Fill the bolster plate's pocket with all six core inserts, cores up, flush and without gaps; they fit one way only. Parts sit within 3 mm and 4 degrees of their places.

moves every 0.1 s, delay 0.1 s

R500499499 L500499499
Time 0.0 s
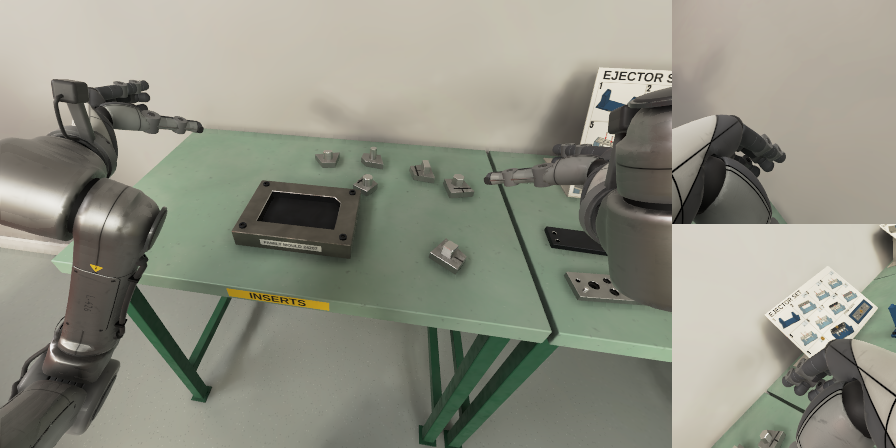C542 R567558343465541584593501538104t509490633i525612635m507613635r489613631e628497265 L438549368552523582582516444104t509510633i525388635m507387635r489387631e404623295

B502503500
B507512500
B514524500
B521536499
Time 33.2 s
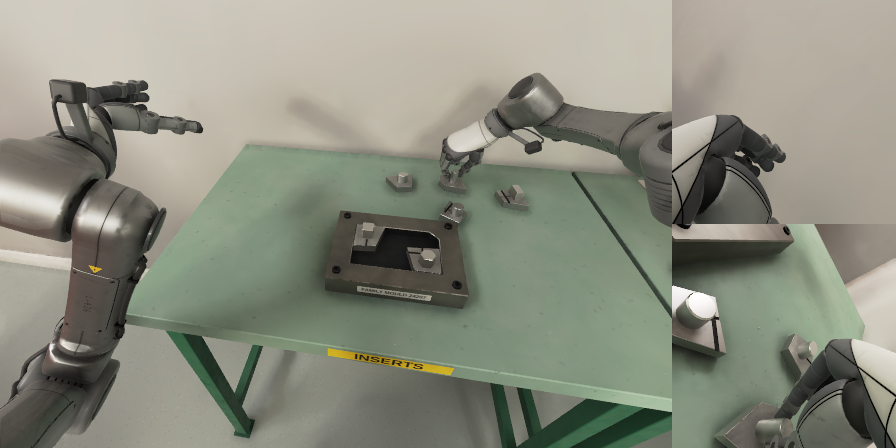C543 R577613421511593534401511501003t516536634i517565635m507547574r489544566e603550322 L438549367552523582582516444104t509510633i525388635m507387635r489387631e404623294

R499497497500498500500t504536482m500500497r500501497
R497486494500493500500t504536482m500500497r500501497
R495474489500486500500t504536482m500500497
R493470483501476500500t504536483m500501498r500501498
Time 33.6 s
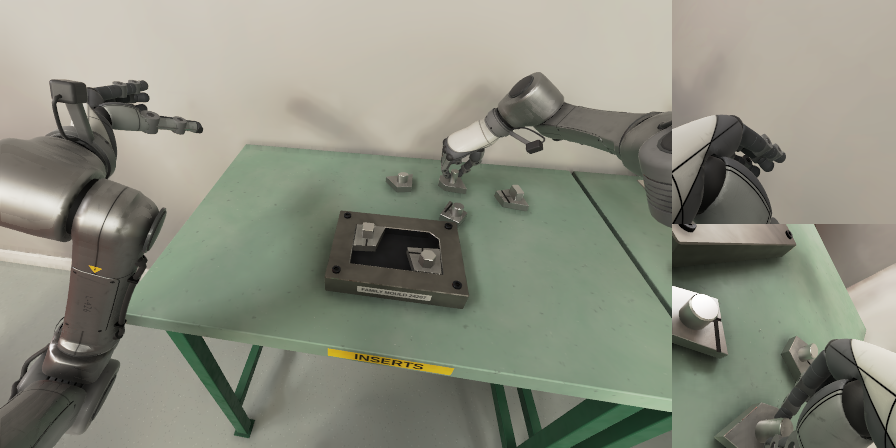C543 R576611419508593535401511494003t516537633i517565635m507547570r489545562e603548322 L438549367552524582581516444104t509510633i525388635m507387635r489387631e404623294

R491475477500468500500t504535483m500501498
R490483476500464500500t504535483r499502499
R489489476499463500500t504535483
R489493476499464499500t504535483
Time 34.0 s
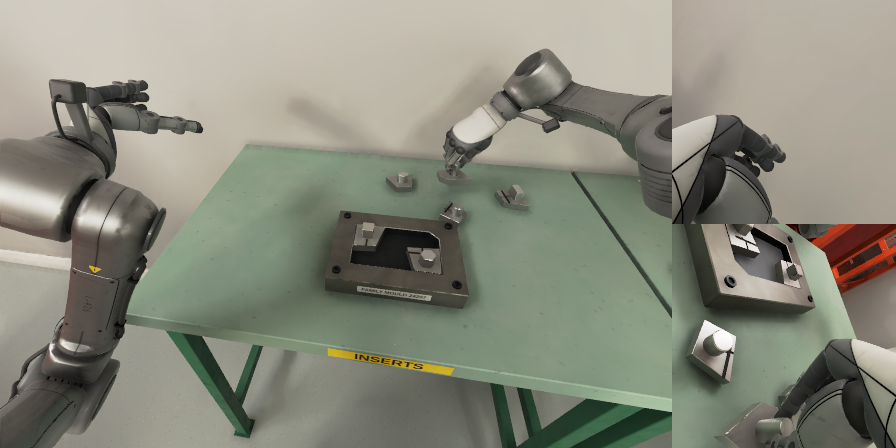C543 R572603413494593536410511457004t516537633i517565635m507548568r489546560e600547324 L438549367551523582582516444104t509510633i525388635m507387635r489387631e404623294

R489494475499464499500t504535483
R489494474500463499500t504535483
R488494474500463500500t504535483
R488494475499464500500t504535483
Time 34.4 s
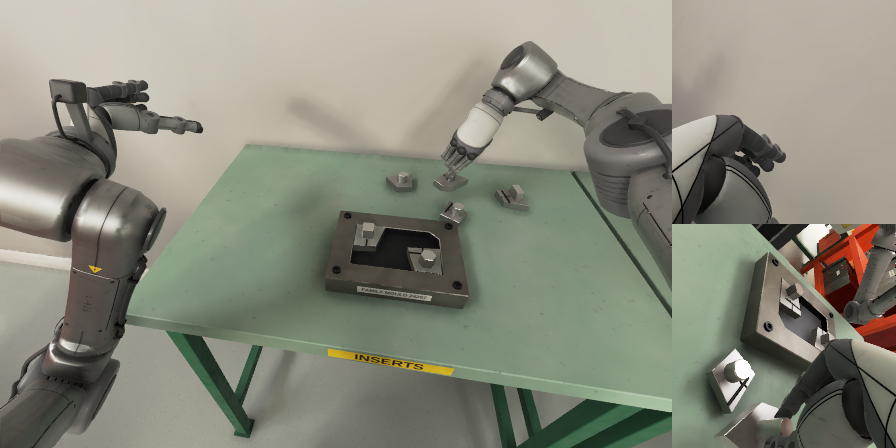C543 R567601403476593527449512415004t516537633i517565635m507548567r488547560e587549329 L438549367551523582582516444104t509510633i525388635m507387635r489387631e404623294

R488495475499464499500t504535483
R488495474499463499500t504535483
R488494473500463499500t504535483
R488494474500464499500t504535483e494474500
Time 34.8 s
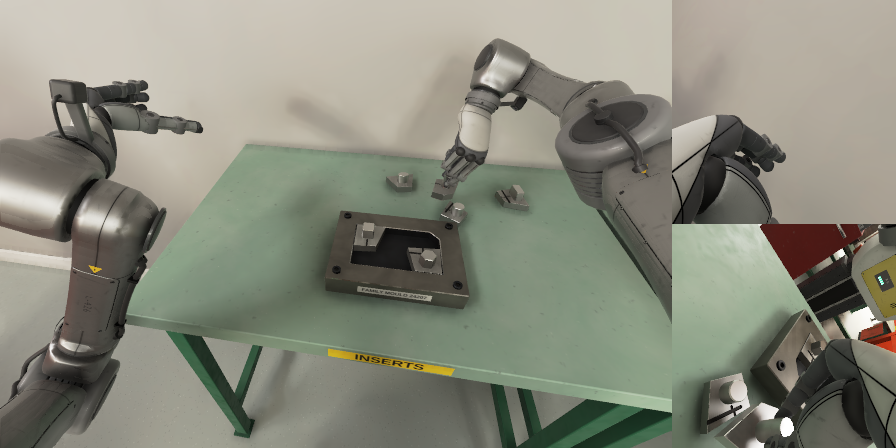C543 R563600395466593514491511401004t516537633i517565635m507548567r488547560e583547330 L438549367552523582582516444104t509510633i525388635m507387635r489387631e404623294

R489494476500464499500t504535483e490474501
R488495477499464499500t504535483
R488495478499464500500t504535483
R488496478500464500500t504535483
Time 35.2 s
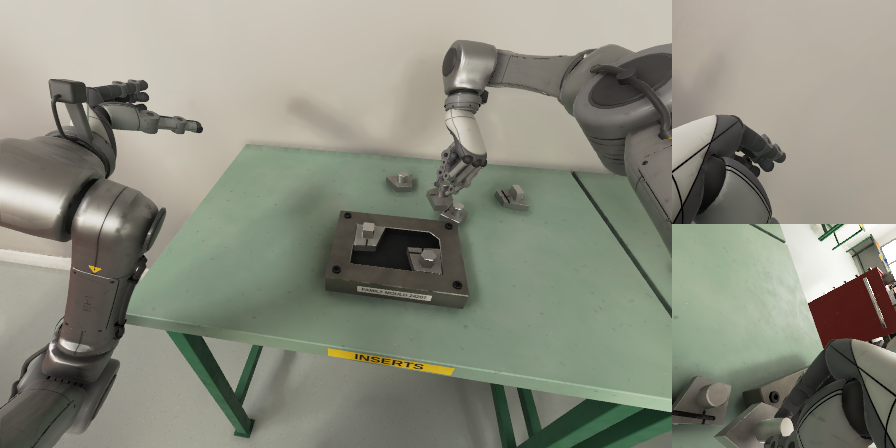C543 R557599384465593493548511413004t516537633i517565635m507548567r488547560e581532329 L438549367552523582582516444104t509510633i525388635m507387635r489387631e404623294

R488495478500464500500t504535483
R487496478500464500500t504535483
R486496478500464500500t504535483
R486497478500464499500t504535483e491478495
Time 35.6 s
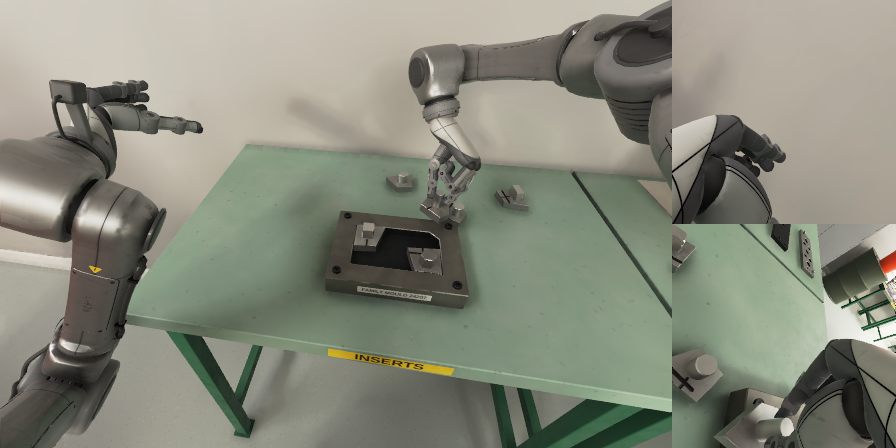C543 R553598376472593478581511443004t516537633i517565635m507548567r488547560e580524327 L438549367552523582582516444104t509510633i525388635m507387635r489387631e404623294

R487498478500465499500t504535483e491478494
R487501479500467500500t503535483e493482495
R488503480500469500500t503535483e495486496
R491506484500475500500t503535483e496492498
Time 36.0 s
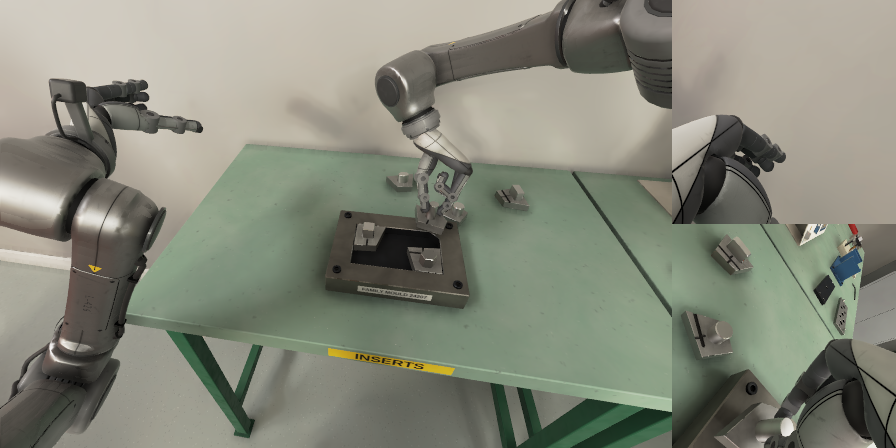C543 R548598367486593467599511489004t516537633i517565635m507548567r488547560e579514324 L438548367552523582582516444104t509510633i525388635m507387635r489387631e404622294

R494507489500482500500t503535483e496497499
R497505494500491500500t503535483
R499501497500497500500t503535483
Rt503535483
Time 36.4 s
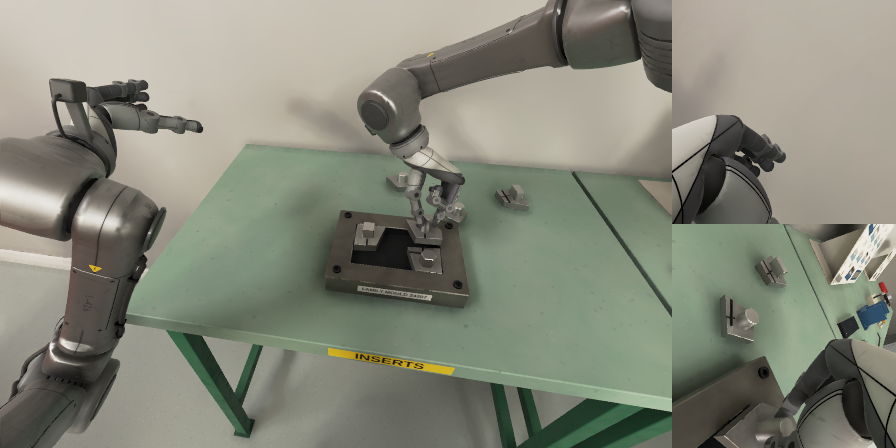C543 R545602363496593465598510517004t516537633i517565635m507548567r488547560e577511323 L438548367552523582582516444104t509510633i525388635m507387635r489387631e404622295

Rt503535483
Rt503535483
Rt503535483
R501498499t503535483i507463480
R502498499t503535483
Rt503535483
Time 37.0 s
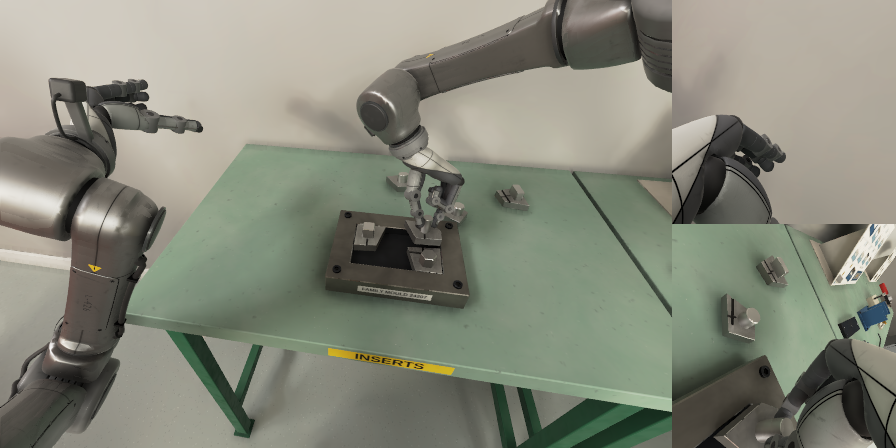C543 R545602362496593465598510517004t516537633i517565635m507548567r488547560e578511323 L438548367552523582582516444104t509510633i525388635m507387635r489387631e404622295

Rt503535483
Rt503535483
Rt503535483
R500498499501500499500t503535483
R499500498502499497500t503535483
R498501498502499496500t503535483
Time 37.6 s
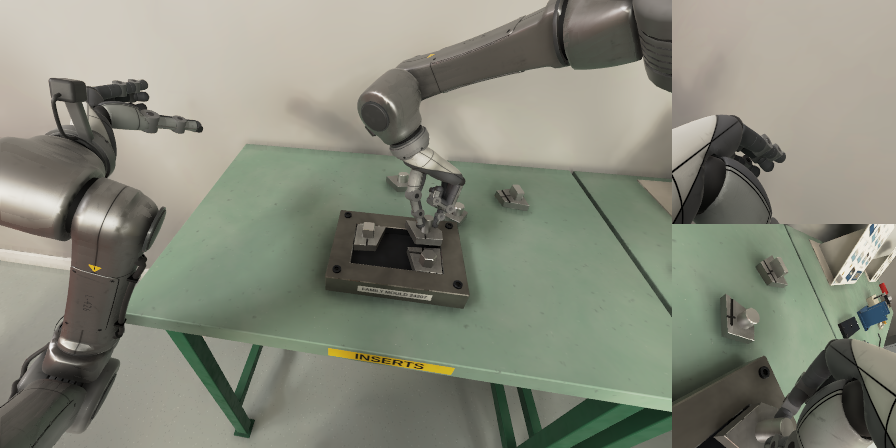C543 R545602362496594465598510517004t516537633i517565635m507548567r488547560e578511323 L438548367552523582582516444104t509510633i525388635m507387635r489387631e404622295

R498502498501499497500t503535483
R500503499t503535483
R501504499t503535483
R501504499t503535483
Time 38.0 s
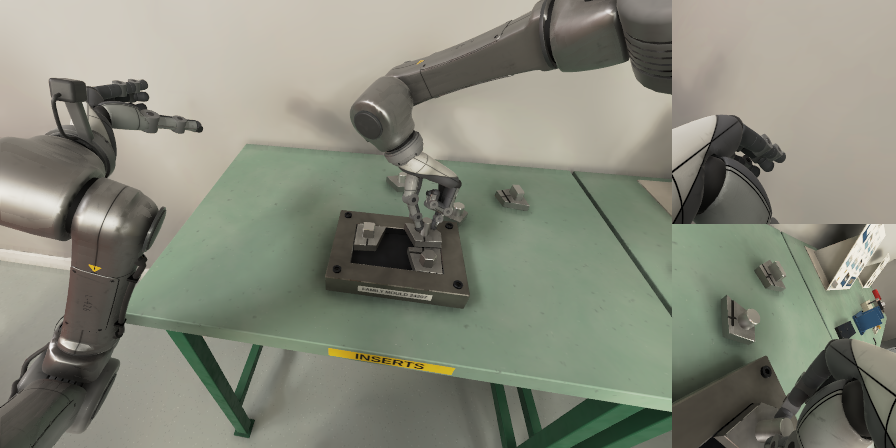C543 R545604362501594466598506518004t516537633i517565635m507548567r488547560e575512324 L438548367552523582582516444104t509510633i525388635m507387635r489387631e404622295

R500504499t503535483
R500504499t503535483
R501504499t503535483
R501503499t503535483
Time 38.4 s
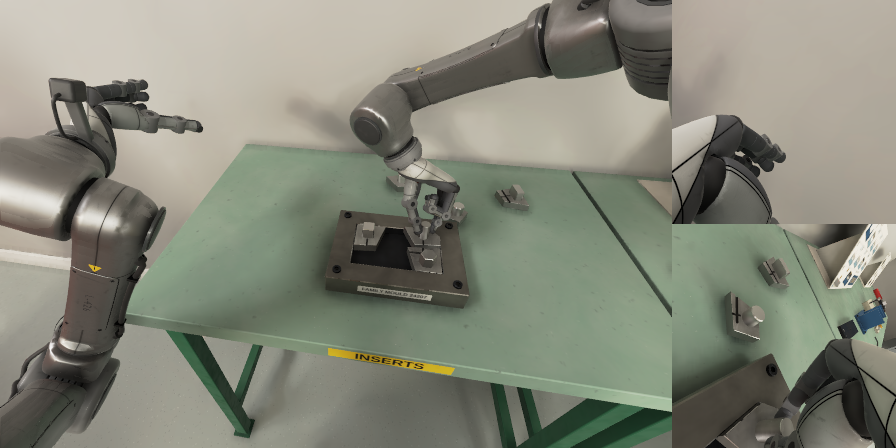C543 R545606362501594466598506518004t516537633i517565635m507548567r488547560e575513325 L438548367552523582582516444104t509510633i525388635m507387635r489387631e404622295

Rt503535483
Rt503535483
Rt503535483
Rt503535483
R501499499t501524491i504474489
